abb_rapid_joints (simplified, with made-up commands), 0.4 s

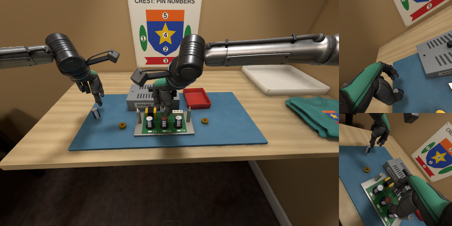R joints 120 34 -106 109 75 -59 58, 512 -5 104, 0 -1 -100, 91 42 0, 34, tips 15 23 124, 24 72 125, 6 71 125, -10 40 66, -22 39 60. L joints 121 50 -113 100 68 -68 74, 597 230 94, 1 -2 -100, -95 -32 0, 40, tips 15 -20 124, 24 -74 126, 6 -74 126, -10 -41 65, -22 -39 59. Torso joints 234. Base. Head -3 33. Camera 149 -4 394, 76 -4 -65, -5 -100 1
T_ROB_R: MoveAbsJ [119.7,33.8,-105.7,109.0,74.9,-58.8,57.7], v10, fine, tool0;
T_ROB_R: g_MoveTo 33.6;
T_ROB_R: Set_thumb [15.1,22.7,123.8];
T_ROB_R: Set_index [23.8,71.6,125.4];
T_ROB_R: Set_middle [6.3,71.1,125.0];
T_ROB_R: Set_ring [-9.8,40.1,66.3];
T_ROB_R: Set_little [-21.5,38.9,60.0];
T_ROB_L: MoveAbsJ [121.0,50.2,-113.1,100.1,68.2,-68.5,74.3], v10, fine, tool0;
T_ROB_L: g_MoveTo 40.0;
T_ROB_L: Set_thumb [14.8,-19.5,124.3];
T_ROB_L: Set_index [23.9,-74.5,125.5];
T_ROB_L: Set_middle [6.1,-74.5,125.6];
T_ROB_L: Set_ring [-10.0,-40.8,65.2];
T_ROB_L: Set_little [-21.8,-39.3,59.4];
Set_torso [234.1];
Set_base [0.0,0.0,0.0];
Set_head [-2.9,32.5];

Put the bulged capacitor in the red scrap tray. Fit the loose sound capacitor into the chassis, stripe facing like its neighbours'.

T_ROB_R: g_MoveTo 33.5;
T_ROB_R: Set_thumb [15.1,23.1,123.9];
T_ROB_R: Set_index [23.7,71.6,125.3];
T_ROB_R: Set_middle [6.3,70.4,124.5];
T_ROB_R: Set_ring [-10.3,40.2,66.1];
T_ROB_R: Set_little [-21.2,38.9,60.2];
T_ROB_L: MoveAbsJ [121.4,54.9,-113.4,102.7,66.8,-70.1,74.3], v100, fine, tool0;
T_ROB_L: g_MoveTo 39.9;
T_ROB_L: Set_thumb [14.9,-19.0,124.8];
T_ROB_L: Set_index [23.9,-74.1,125.5];
T_ROB_L: Set_middle [6.1,-74.8,125.7];
T_ROB_L: Set_ring [-10.0,-39.8,65.9];
T_ROB_L: Set_little [-21.5,-39.6,59.3];
